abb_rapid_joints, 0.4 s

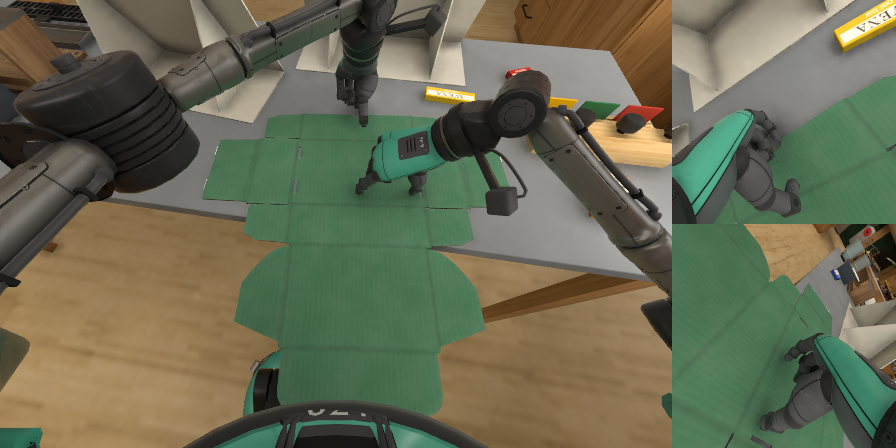R joints 43 45 -33 123 72 -77 -42, 453 -90 19, 20 0 -98, 1 100 0, 56, tips 15 -1 125, 15 95 126, 6 44 74, -10 41 66, -21 39 60. L joints 94 0 -78 51 61 -82 50, 636 -55 16, -36 0 -93, -93 0 36, 37, tips 15 -11 112, 15 -83 114, 6 -44 74, -10 -40 66, -21 -39 60. Torso joints 138. Base. Head 0 47. Camera 190 0 393, 46 0 -89, 0 -100 0
T_ROB_R: MoveAbsJ [43.4,44.7,-33.0,123.3,72.4,-77.3,-41.6], vmax, fine, tool0;
T_ROB_R: g_MoveTo 55.5;
T_ROB_R: Set_thumb [15.0,-1.4,124.9];
T_ROB_R: Set_index [15.3,94.6,125.7];
T_ROB_R: Set_middle [6.4,43.7,74.2];
T_ROB_R: Set_ring [-9.8,40.6,66.1];
T_ROB_R: Set_little [-21.1,38.7,59.8];
T_ROB_L: MoveAbsJ [94.3,-0.2,-77.8,51.0,61.2,-81.8,50.3], vmax, fine, tool0;
T_ROB_L: g_MoveTo 37.0;
T_ROB_L: Set_thumb [15.3,-11.2,112.2];
T_ROB_L: Set_index [15.0,-82.5,113.9];
T_ROB_L: Set_middle [6.1,-43.9,73.9];
T_ROB_L: Set_ring [-10.1,-40.1,66.3];
T_ROB_L: Set_little [-21.1,-39.0,59.7];
Set_torso [138.3];
Set_base [0.0,0.0,0.0];
Set_head [0.1,46.9];

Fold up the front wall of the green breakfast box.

T_ROB_R: MoveAbsJ [42.7,44.0,-34.0,122.3,70.5,-76.0,-41.4], vmax, fine, tool0;
T_ROB_R: g_MoveTo 55.6;
T_ROB_R: Set_thumb [15.1,-1.3,124.9];
T_ROB_R: Set_index [15.5,94.9,125.6];
T_ROB_R: Set_middle [6.4,43.7,74.3];
T_ROB_R: Set_ring [-9.9,40.7,65.4];
T_ROB_R: Set_little [-21.2,39.2,59.4];
T_ROB_L: MoveAbsJ [94.2,-0.6,-77.7,50.1,61.4,-81.8,49.8], vmax, fine, tool0;
T_ROB_L: g_MoveTo 37.3;
T_ROB_L: Set_thumb [14.8,-10.9,112.1];
T_ROB_L: Set_index [15.0,-82.4,114.4];
T_ROB_L: Set_middle [6.1,-43.5,74.1];
T_ROB_L: Set_ring [-10.1,-40.0,66.4];
T_ROB_L: Set_little [-20.8,-39.0,59.8];
Set_base [-0.1,0.0,0.0];
Set_head [0.2,46.9];
